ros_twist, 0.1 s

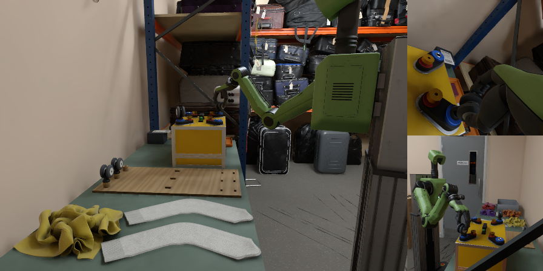R 642 -347 270, 17 -20 -96, 92 -32 23, 28, tips 14 25 124, 28 67 125, 13 69 125, -10 43 55. Base. Camera 52 975 391, 46 -86 -20, -88 -47 0

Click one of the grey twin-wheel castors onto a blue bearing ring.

twist: {linear: {x: 0.000, y: 0.005, z: 0.028}, angular: {x: 0.00, y: 0.00, z: 0.00}}
gripper: {position: 0.013}
thumb: {thumb_x: 0.000, thumb_y: 0.000, thumb_z: 0.000}
index: {index_x: 0.000, index_y: 0.000, index_z: 0.000}
middle: {middle_x: 0.000, middle_y: 0.000, middle_z: 0.000}
ring: {ring_x: 0.000, ring_y: 0.000, ring_z: 0.000}
cmd_vel: {linear: {x: 0.000, y: 0.000}, angular: {z: 0.00}}
